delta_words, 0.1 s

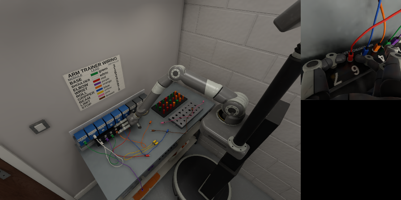R -236 1030 789, -59 81 3, -63 -43 -64, 24, tips 0 -26 157, 30 103 172, 0 21 160, -30 115 166. Base. Camera 1084, -1 67 74, 100 2 0

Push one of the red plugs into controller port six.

R right 0 tipaway 0 open 3t500500500i500516489m500503500r500512490 B500500500
